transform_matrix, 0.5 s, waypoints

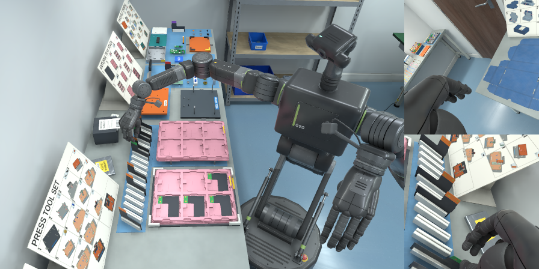R 363 -676 112, 0 1 -100, 100 1 0, 12, tips 15 34 124, 23 60 126, 7 60 125, -10 40 66, -21 39 60. L 606 165 487, 0 0 -100, -100 0 0, 96, tips 15 12 123, 21 -106 124, 4 -106 125, -13 -107 122, -28 -104 102. Base. Camera 1109 106 1095, -64 -37 -67, -53 85 4
right matrix: -0.014 1.000 -0.001 0.363 1.000 0.014 0.011 -0.676 0.011 -0.001 -1.000 0.112; gripper: 0.012; thumb: 0.015 0.034 0.124; index: 0.023 0.060 0.126; middle: 0.007 0.060 0.125; ring: -0.010 0.040 0.066; little: -0.021 0.039 0.060
left matrix: 0.000 -1.000 -0.001 0.606 -1.000 0.000 0.001 0.165 -0.001 0.001 -1.000 0.487; gripper: 0.096; thumb: 0.015 0.012 0.123; index: 0.021 -0.106 0.124; middle: 0.004 -0.106 0.125; ring: -0.013 -0.107 0.122; little: -0.028 -0.104 0.102
base: 0.000 0.000 0.000

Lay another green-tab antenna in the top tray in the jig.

right matrix: -0.014 1.000 0.001 0.363 1.000 0.014 0.006 -0.676 0.006 0.001 -1.000 0.084; thumb: 0.015 0.033 0.124; index: 0.023 0.061 0.126; ring: -0.010 0.041 0.066; little: -0.021 0.039 0.059
left matrix: 0.000 -1.000 -0.003 0.607 -1.000 0.000 0.000 0.165 0.000 0.003 -1.000 0.487
base: 0.000 0.000 0.001
